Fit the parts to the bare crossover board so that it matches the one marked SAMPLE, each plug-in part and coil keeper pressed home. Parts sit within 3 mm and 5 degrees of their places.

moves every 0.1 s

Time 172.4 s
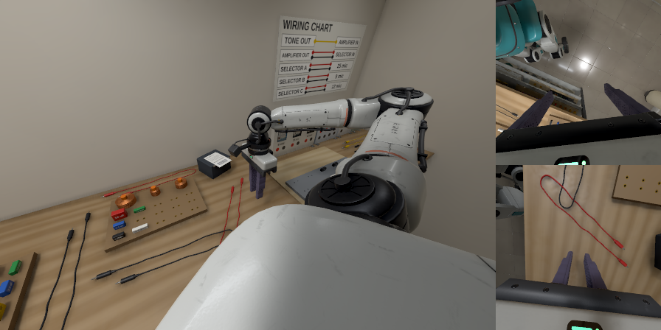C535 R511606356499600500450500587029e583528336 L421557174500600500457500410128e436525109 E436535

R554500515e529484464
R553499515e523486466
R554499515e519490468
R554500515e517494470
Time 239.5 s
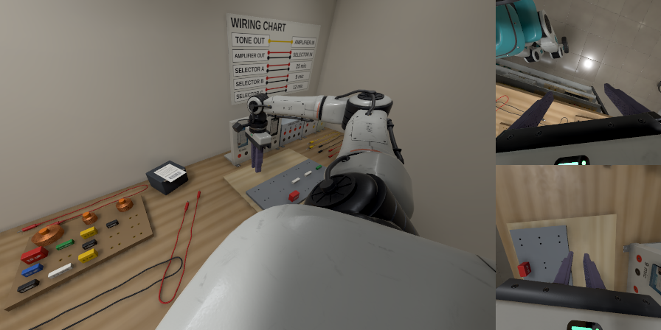C535 R512605391500600500458500591026e571531346 L421558174500600500457500410128e436525109 E436535

R546499497500493500500
R548500496500493500500
R548500496500493500500
R547501496500493500500e520489478
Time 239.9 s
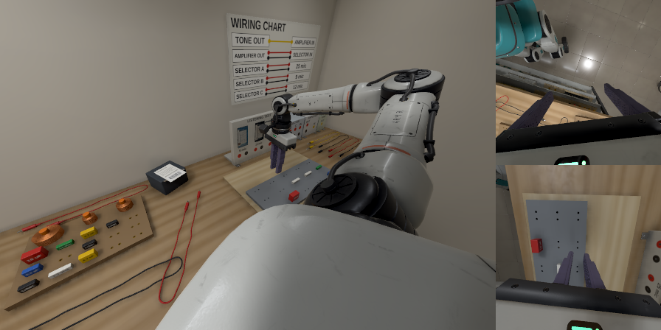C535 R532605390500600501449499586026e581520335 L421558174500600500457500410128e436525109 E436535

R546503496499493500500
R541506496499494499500
R534509497500495499500
R522510499
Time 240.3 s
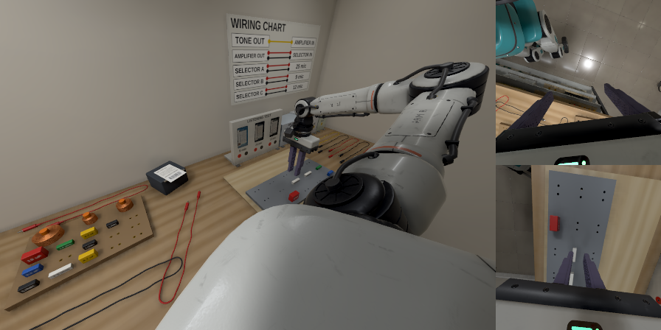C535 R550608388500600500441500581026e588517327 L421558174500600500457500410128e436525109 E436535

R512509500500499500500
R505507500
R502504500
hold
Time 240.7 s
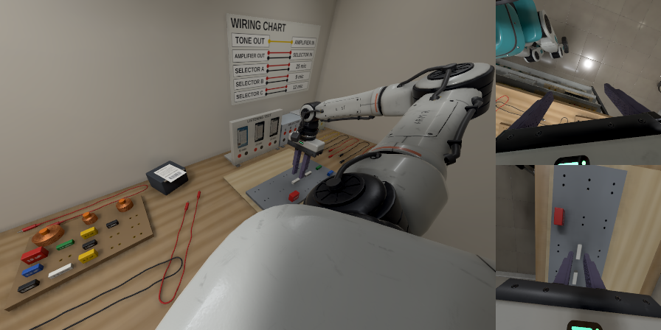C535 R554611388500600500440500580026e589518327 L421558174500600500457500410128e436525109 E436535

hold
hold
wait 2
R499507500
R498515500500499500500
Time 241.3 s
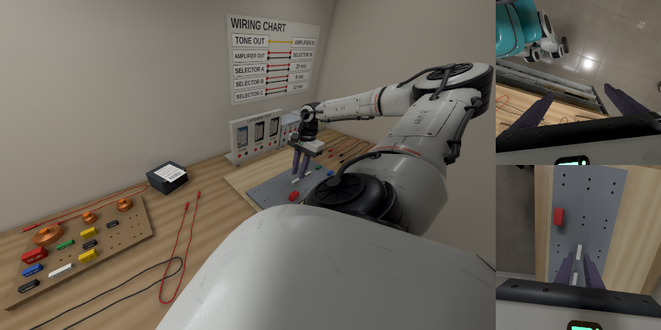C535 R554612388500600500440500580026e588518327 L421558174500600500457500410128e436525109 E436535

R498517500
R499516500
R499511500
R500506500
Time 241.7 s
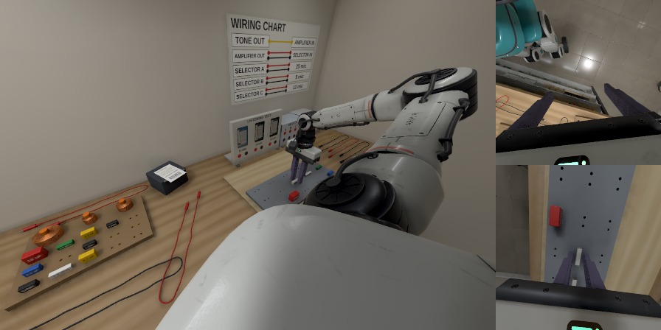C535 R553619388500600500440500580026e587520329 L421558174500600500457500410128e436525109 E436535

R500502500
hold
R500500500500500500474
hold
hold
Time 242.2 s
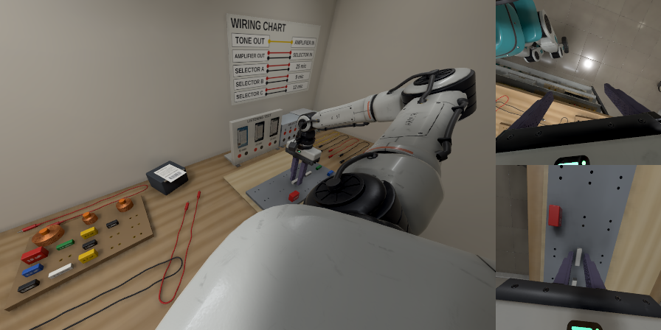C535 R553620388500600500440500580026e587520329 L421558174500600500457500410128e436525109 E436535

hold
hold
hold
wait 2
R500493500
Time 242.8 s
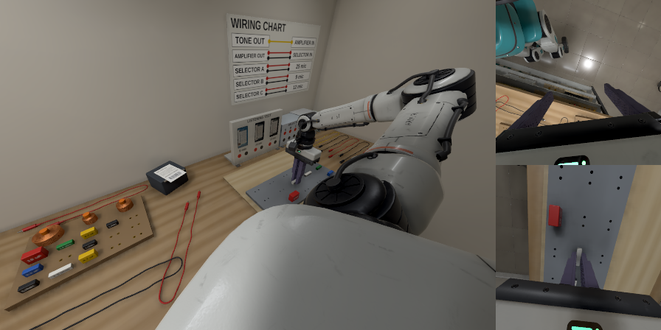C535 R553620388500600500440500580011e587520329 L421558174500600500457500410128e436525109 E436535

R499485500
R495476498
R488470495e503494493
R475471490e500495497
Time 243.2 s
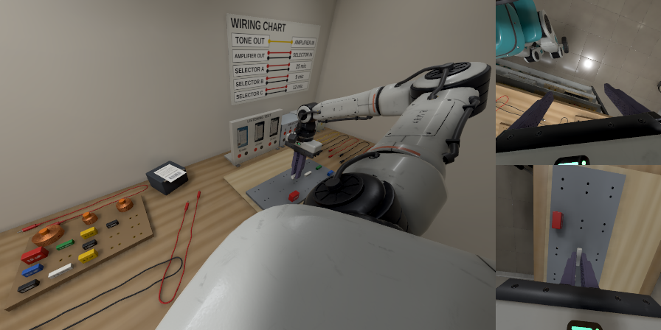C535 R550610387500600500440500580011e588517327 L421558174500600500457500410128e436525109 E436535

R461477485e496497503
R453487482
R451496481
R451500481
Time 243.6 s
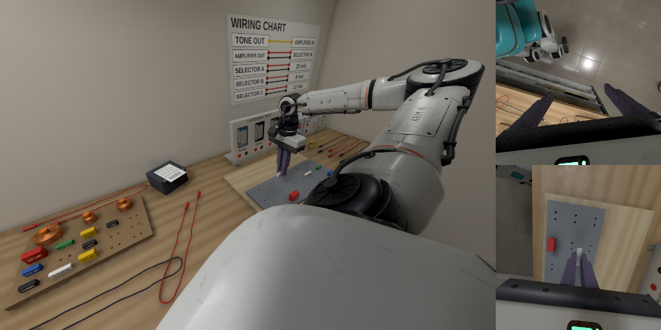C535 R531603379500600500440500580011e585516330 L421558174500600500457500410128e436525109 E436535

R450500481
R450500481
R450500481
R451500481
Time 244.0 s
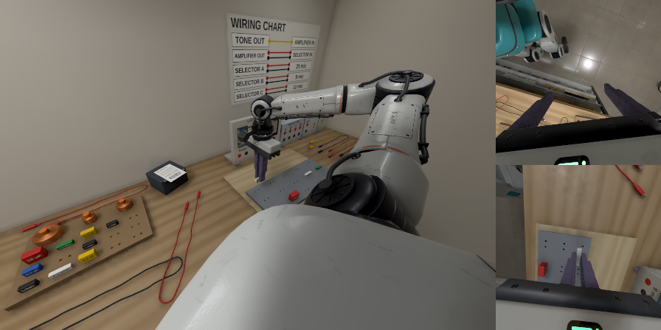C535 R509603371500600500440500580011e577523340 L421558174500600500457500410128e436525109 E436535

R451501481
R450501481
R450500481
R450500482
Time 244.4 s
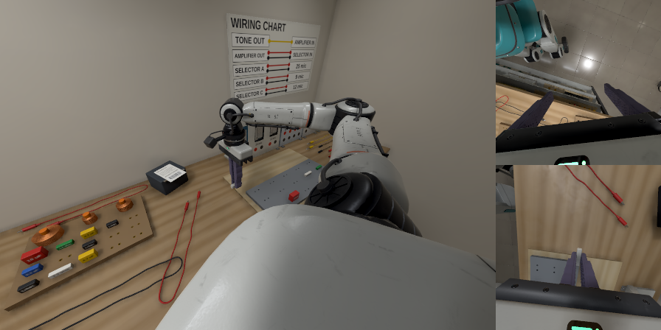C535 R488603362500600500440500580011e562540351 L421558174500600500457500410128e436525109 E436535

R450500482e448546514
R450500481e444536509
R450501480e445523505
R450501480e447510502
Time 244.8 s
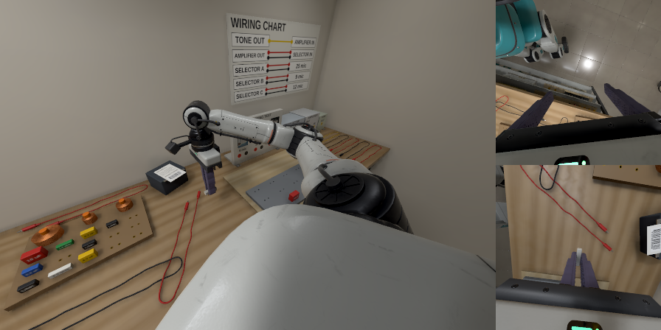C535 R466603354500600500440500580011e538556355 L421558174500600500457500410128e436525109 E436535

R450500480e450499500
R451500480e453492498
R451500481e454491495
R450500481e453491491
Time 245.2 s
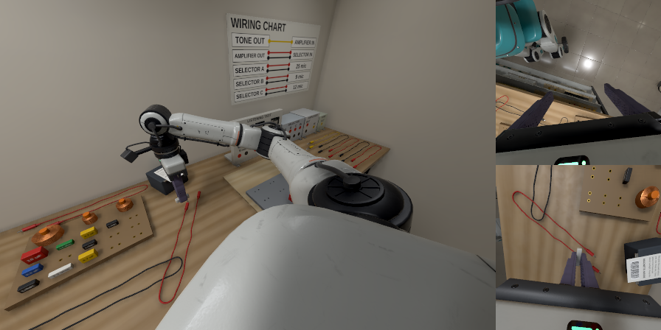C535 R444603345501600500440500580011e515554354 L421558174500600500457500410128e436525109 E436535

R450500481e452492487
R450500481e453495483
R451501481e453496479
R451504481
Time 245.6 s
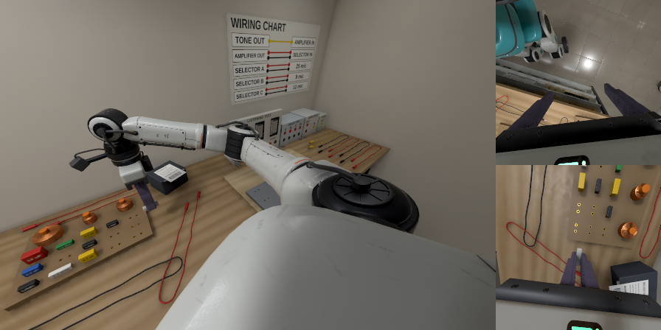C535 R422603336501600500440501580011e494552346 L421558174500600500457500410128e436525109 E436535

R453507482
R461513485
R471517490
R483517494500499501500
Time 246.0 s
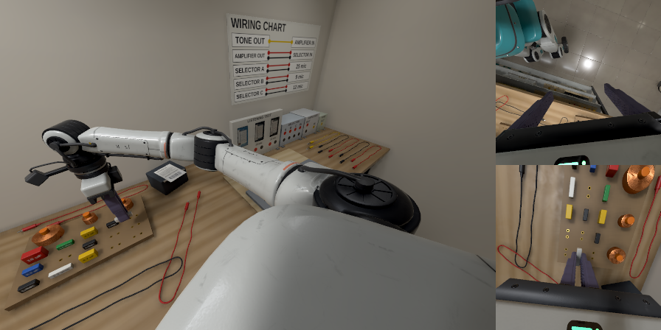C535 R405608330501600500440500580011e479551335 L421558174500600500457500410128e436525109 E436535

R493514497
R498509500
R499505500
hold
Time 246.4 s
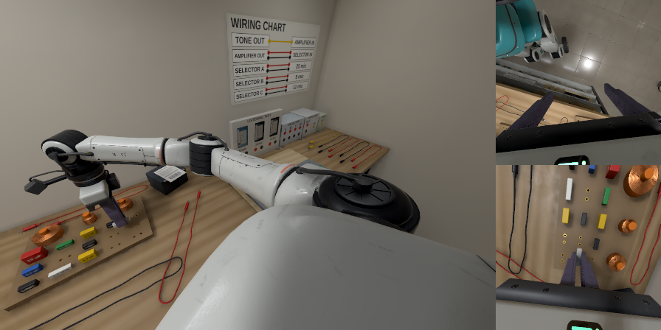C535 R402612329500600500439500579011e477553333 L421558174500600500457500410128e436525109 E436535

hold
hold
hold
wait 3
R490504493
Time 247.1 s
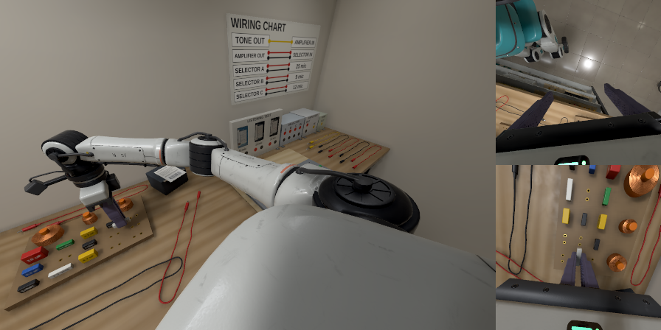C535 R402613329500600500439500579011e477553333 L421558174500600500457500410128e436525109 E436535

R481507487
R483507487
R490507493
R497506498
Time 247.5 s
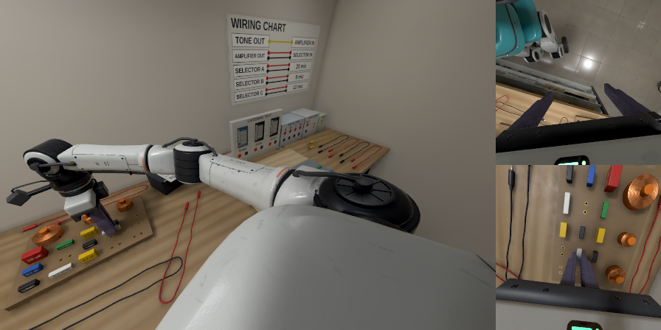C535 R396616324500600500439500579011e471553326 L421558174500600500457500410128e436525109 E436535

R499506500
R500505501
R500505500
R500506500
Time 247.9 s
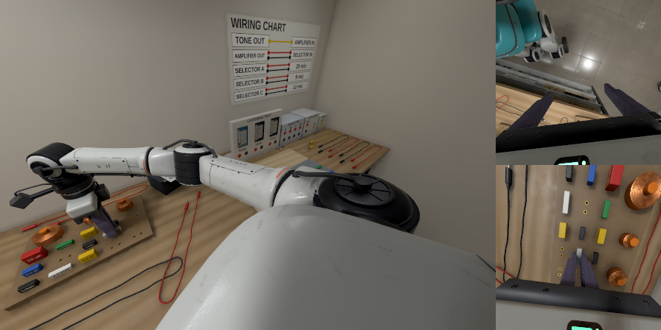C535 R396618324500600500439500579011e471554326 L421558174500600500457500410128e436525109 E436535

R500506500
R500506500
hold
hold
